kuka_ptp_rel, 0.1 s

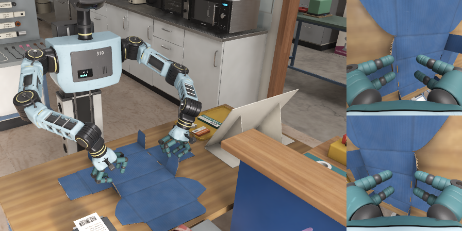R joints 71 27 -73 57 -87 77 -66, 596 -132 77, 0 41 -91, 0 -91 -41, 37, tips 19 -28 112, 19 25 109, -19 25 109, -19 -28 113. L joints 71 26 -73 57 -88 76 -64, 596 118 77, 0 -41 -91, -1 -91 41, 37, tips 19 28 113, 19 -25 109, -19 -25 109, -19 28 112. Torso joints 669. Base. Camera 1599 -583 890, -73 51 -45, 56 83 3

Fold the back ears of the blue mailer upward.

R: PTP_REL {A1 -0.17, A2 -1.50, A3 -0.36, A4 -1.11, A5 -0.42, A6 -0.66, A7 0.00}
R: GRIP(38.7)
L: PTP_REL {A1 -0.16, A2 -1.66, A3 -0.28, A4 -1.60, A5 -0.29, A6 -0.62, A7 -0.07}
L: GRIP(39.7)
L: SET_index({index_x 0.0, index_y -0.8, index_z 1.3})
